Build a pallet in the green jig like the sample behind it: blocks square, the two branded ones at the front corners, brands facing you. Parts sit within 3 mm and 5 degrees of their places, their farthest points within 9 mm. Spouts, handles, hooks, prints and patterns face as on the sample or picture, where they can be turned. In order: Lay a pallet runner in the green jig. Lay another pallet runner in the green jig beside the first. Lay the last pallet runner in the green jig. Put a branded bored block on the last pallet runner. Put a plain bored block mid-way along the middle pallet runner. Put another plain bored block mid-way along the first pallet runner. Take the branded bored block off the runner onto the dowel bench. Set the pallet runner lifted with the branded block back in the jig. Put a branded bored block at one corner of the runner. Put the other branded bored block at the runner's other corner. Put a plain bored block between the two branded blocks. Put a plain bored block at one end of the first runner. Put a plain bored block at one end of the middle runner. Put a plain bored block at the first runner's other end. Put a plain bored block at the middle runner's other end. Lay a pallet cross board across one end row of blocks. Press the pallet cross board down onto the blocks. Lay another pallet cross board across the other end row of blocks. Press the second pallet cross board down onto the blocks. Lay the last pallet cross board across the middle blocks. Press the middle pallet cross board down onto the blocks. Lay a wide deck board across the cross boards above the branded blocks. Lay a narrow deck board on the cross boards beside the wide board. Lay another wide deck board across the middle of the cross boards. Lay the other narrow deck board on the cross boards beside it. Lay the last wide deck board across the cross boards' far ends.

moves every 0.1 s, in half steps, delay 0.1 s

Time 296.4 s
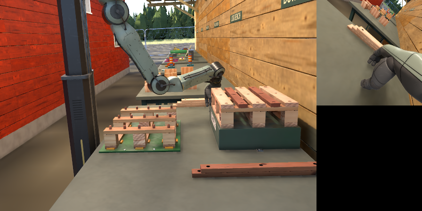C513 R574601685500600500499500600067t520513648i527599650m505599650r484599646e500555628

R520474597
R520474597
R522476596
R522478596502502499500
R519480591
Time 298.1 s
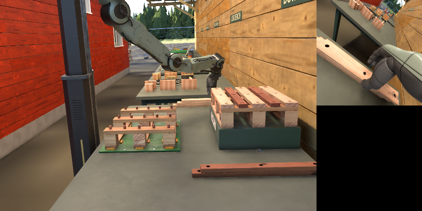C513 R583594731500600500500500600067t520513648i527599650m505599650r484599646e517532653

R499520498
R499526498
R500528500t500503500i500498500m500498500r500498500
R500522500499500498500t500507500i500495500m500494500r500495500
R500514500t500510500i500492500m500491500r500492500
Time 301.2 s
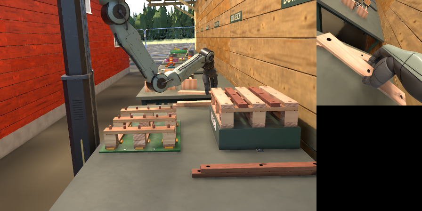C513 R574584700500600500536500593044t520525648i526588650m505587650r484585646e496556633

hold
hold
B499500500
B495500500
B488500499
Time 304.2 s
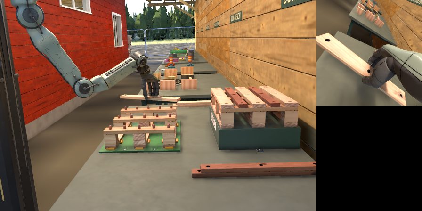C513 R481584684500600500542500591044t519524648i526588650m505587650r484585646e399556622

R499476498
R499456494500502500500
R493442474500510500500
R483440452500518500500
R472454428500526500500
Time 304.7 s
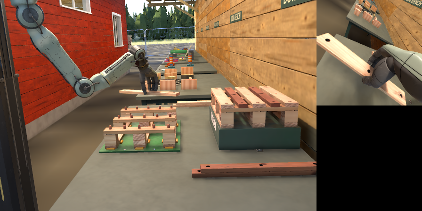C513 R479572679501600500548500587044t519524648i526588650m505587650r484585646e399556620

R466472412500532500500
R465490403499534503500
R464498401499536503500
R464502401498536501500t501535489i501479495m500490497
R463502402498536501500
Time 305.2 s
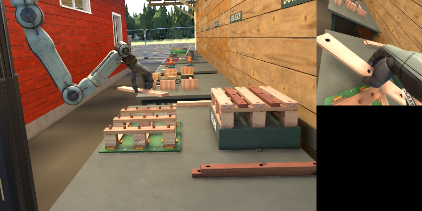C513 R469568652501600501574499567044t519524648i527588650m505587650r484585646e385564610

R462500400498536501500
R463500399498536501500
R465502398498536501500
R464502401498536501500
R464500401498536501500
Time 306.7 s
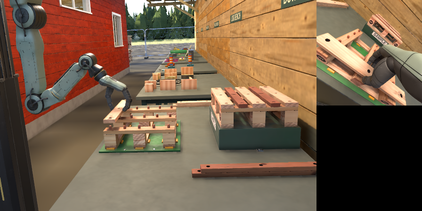C513 R448579594500600500600500500044t519524648i527588650m505587650r484585646e347570602

hold
hold
hold
R497504499
R496510497502500499500
R497512499
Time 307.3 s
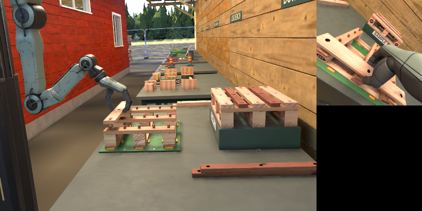C513 R448581594500600500600500500044t519524648i527588650m505587650r484585646e346570602

R497512499
R500512500
R500510500
R500508500
R500508500
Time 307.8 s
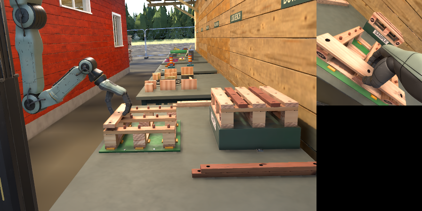C513 R447584594500600500600500499044t519524648i527588650m505587650r484585646e344569603

hold
hold
hold
R500506500
R500514500
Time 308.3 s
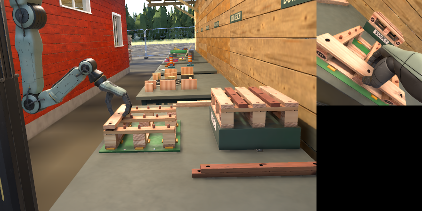C513 R447585594500600500600500499044t519524648i527588650m505587650r484585646e343569603

R500516500t503536490r500495499
R498514501
R498512501
R500514500t502527493i500484496m501492498r500496499
R500508500t501509498i500495499m500497499r500499500
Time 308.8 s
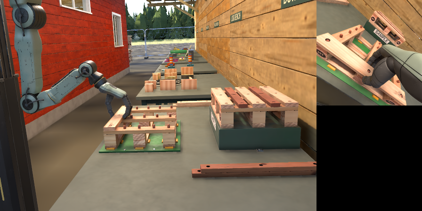C513 R447587594501600500600499499044t519524648i527588650m505587650r484585646e342569603

R500502500t500499500i500501500m500501500r500501500
R500500500
R498498501i500501500m500501500r500501500
R498494501t500501500i500501500m500501500r500501500
R499488498500502500500t500498500i500503500m500503500r500503500
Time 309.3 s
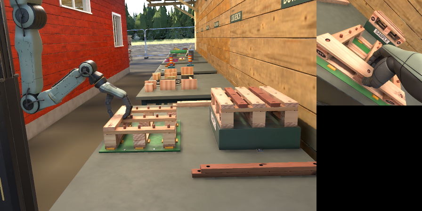C513 R447587594500600500600500499049t519522648i527590650m505589650r484587646e342569603

R503476489500504500500t500494500i500506500m500507500r500508500
R507468476500508500500t500495500m500505500
R512472450500516500500t500498500i500502500m500502500
R516480425500524500500t500503500i500498500m500498500r500499500
R519490410500528500500t500505500i500498500m501499500
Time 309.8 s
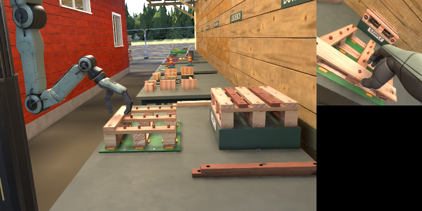C513 R450580583501600501599500487057t519518648i527595650m505594650r484594646e350570602

R523496403498532501500t501510499i500496499m501498499
R523500401498534501500t500501500i500499500m500499500
R523500399498532501500t500497500
R521500400498532501500
R522500402497534499500
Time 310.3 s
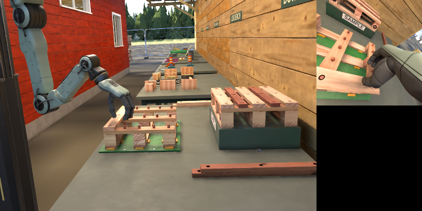C513 R456579555500600501590501457053t519521648i527593650m505592650r484593646e363569596

R523500401497534499500
R522500402497532499500
R522500402497532499500
R523500401498532501500
R523500401498532501500
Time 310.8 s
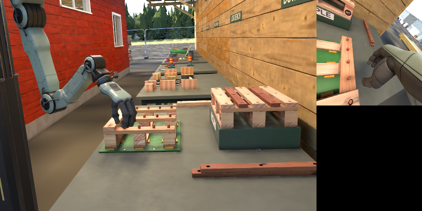C513 R462579528500600501573501431054t519520648i527593650m505592650r484593646e376566585

R523500399497534499500
R523500401497534499500
R523498401497532499500
R523500401497532499500
R523500401497532499500
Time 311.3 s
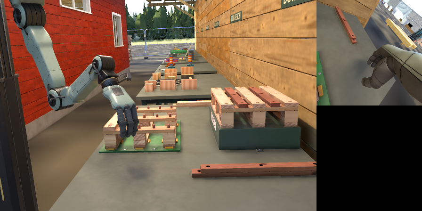C513 R468579499500600501548501412054t519520648i527593650m505592650r484593646e389559572

R523500401497532499500
R522500402497534499500
R524500405497532499500
R522498406497530499500
R520498416497528499500
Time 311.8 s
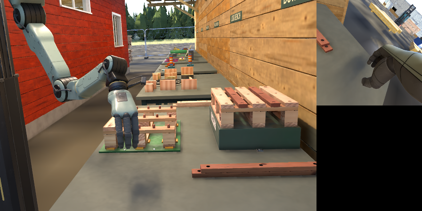C513 R474579472500600501519501402054t519520648i527593650m505592650r484593646e402545556

R518500429497524499500
R513500448497518499500
R509500466497512499500
R505500484
hold
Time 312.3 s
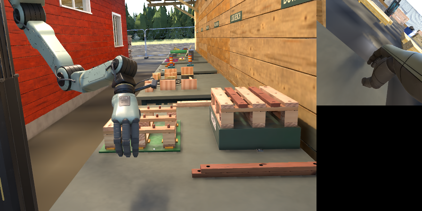C513 R477579459500600500504500400054t519520648i527593650m505592650r484593646e409534548

hold
hold
R503500501 B504500500
B511500500
B519500501
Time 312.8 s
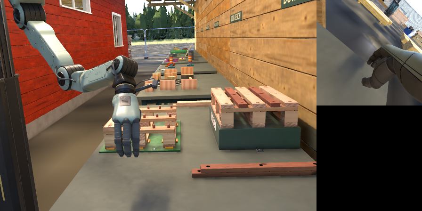C513 R478579459501600500504500400054t519520648i527593650m505592650r484593646e411534548

B527500502
B535500503
B542500503
B547500504
B551500504
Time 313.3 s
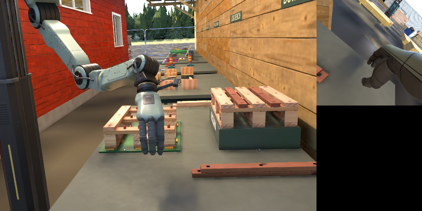C513 R501579462501600500505500400054t519520648i527593650m505592650r484593646e432534550

B555500504
B559500504
B561500505
B561500505
B560500504
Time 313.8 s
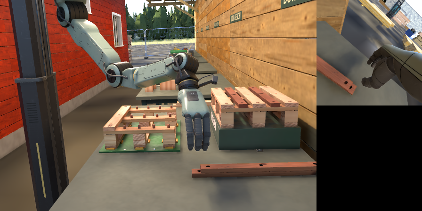C513 R536580467500600500506500400054t519520648i527593650m505592650r484593646e466534554

B558500504
B555500504
B551500504
B546500504
B541500503
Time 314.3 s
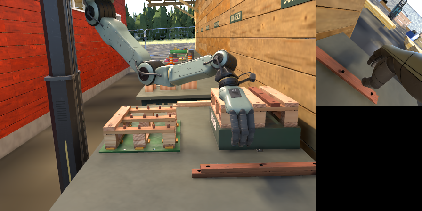C513 R568580471500600500508500400054t519520648i527593650m505592650r484593646e496534557

B534500502
B526500502
B518500502
B511500501
hold
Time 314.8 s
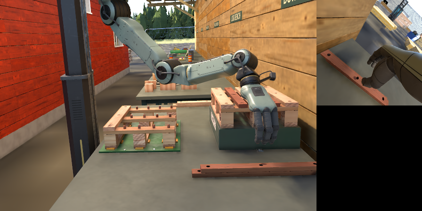C513 R582580474500600500508500400054t519520648i527593650m505592650r484593646e510534559

hold
hold
hold
hold
hold
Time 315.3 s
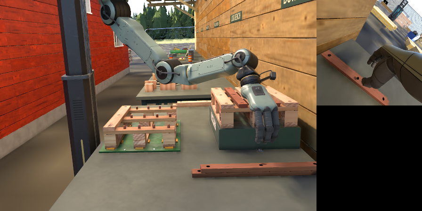C513 R582579474500600500508500400054t519520648i527593650m505592650r484593646e510534559

hold
hold
R497520504
R495542504
R495560504
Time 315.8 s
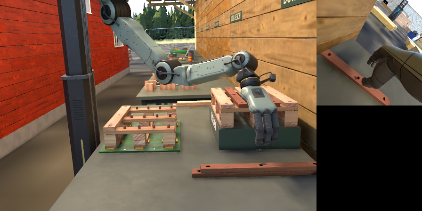C513 R581584474500600500508500400054t519520648i527593650m505592650r484593646e509535560

R497564504
R498554501
R500536500
R500520500
R501510502
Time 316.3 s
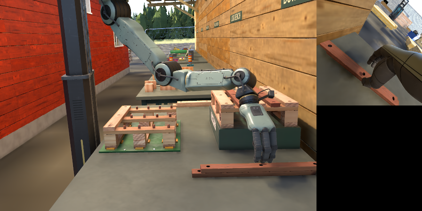C513 R581597475500600500508500400054t519520648i527593650m505592650r484593646e508536561

R500504500
hold
hold
hold
R501510502501500502500
R503520501
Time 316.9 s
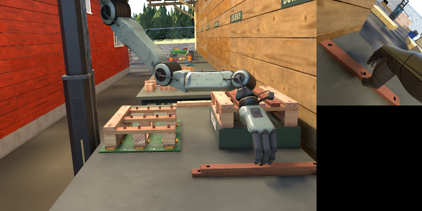C513 R581598475500600500508500400054t519520648i527593650m505592650r484593646e509536560

R503526501
R500528500t500501500i500498500m500498500r500498500
R498524501t500505500i500495500m500495500r500494500
R500514500t500508500i500492500m500492500r500491500
R500508500t500510500i500490500m500490500r500489500
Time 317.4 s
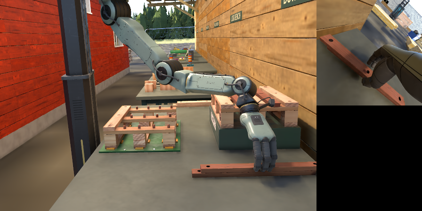C513 R581605475499600500508500400047t520523648i527589650m505589650r484589646e509535560

R500504500t500510500i500489500m500489500r500489500
Rt500509500i500489500m500489500
Rt500503499i500497499m500500499r500497499
Rt502518495i500491497m500498498
Rt503531489i500485494m501495496
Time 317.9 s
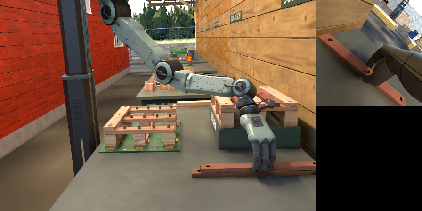C513 R581605475500600500508500400033t519528649i527581650m505579650r484576645e509535560

Rt503533489i499482494m501492497r501495499
Rt503533489i499479494m501489497
R500498500
R500482500i500478494
R500462500m500490496r500495498
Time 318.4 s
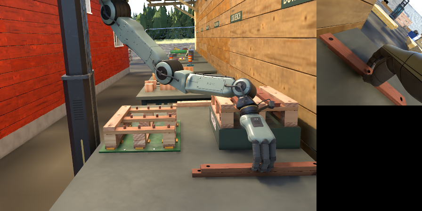C513 R581605475499600500508500400030t520531648i527581650m506579650r484576645e509535560

R500438500
R500424500
R500412500
R500410500
R500436500
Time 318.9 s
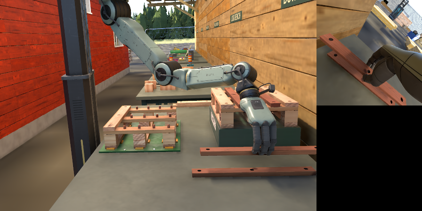C513 R581585475500600500508500400030t520531648i527581650m505578650r484575645e509536560

R502470499
R500500500
R500518500
R500520500
R500512500
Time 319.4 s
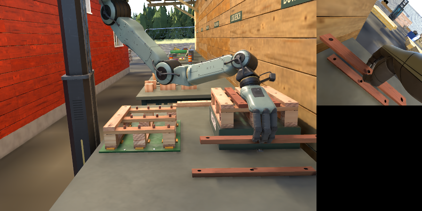C513 R581582475500600500508500400030t520531648i527581650m505578650r484575645e509535560

hold
hold
R500500500
hold
hold
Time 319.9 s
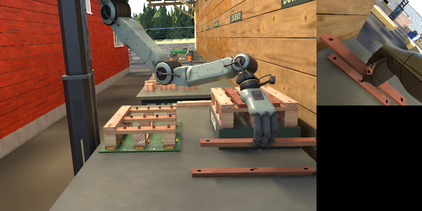C513 R581583475500600500508500400030t520531648i527581650m505578650r484575645e509535560

hold
Rt501534488i499479493r500497499 B498500500
B492500500
B483500500
B474500501
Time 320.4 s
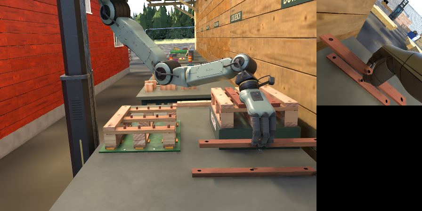C513 R578584474499600500508500400030t520531648i527581650m505578650r484576645e506535560

B466500501
B459500500
B452500500
B447500501
B444500501
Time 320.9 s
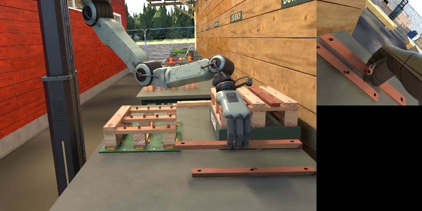C513 R554584472499600500509500400030t520531648i527581650m505578650r484576645e482535557

B441500501
B441500501
B442500501
B444500501
B447500501
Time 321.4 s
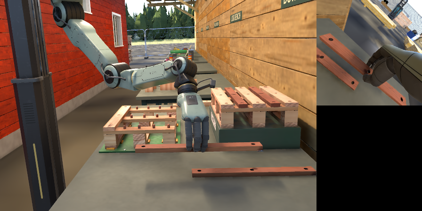C513 R522583469500600500509500400030t520531648i527581650m505578650r484576645e449535554

B453500501
B459500501
B466500501
B475500501
B484500500
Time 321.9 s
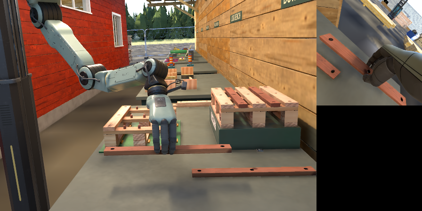C513 R501583467500600500509500400030t520531648i527581650m505578650r484576645e428535552

B493500500
hold
hold
hold
hold
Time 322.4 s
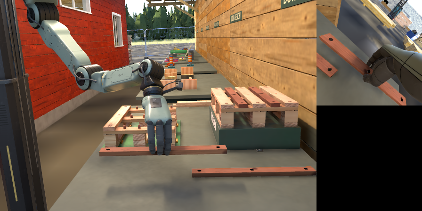C513 R500584467500600500509500400030t520531648i527581650m505578650r484576645e427535552

hold
hold
hold
R499480507500498500500
R495462518500494500500
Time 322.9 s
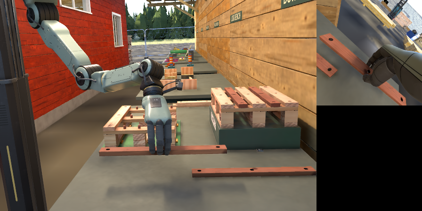C513 R500582468500600500510500401030t520531648i527581650m505578650r484576645e426536552

R487460539500486500500
R482466560500480500500
R477476577501474502500
R476486589501470502500
R474494594503468501500
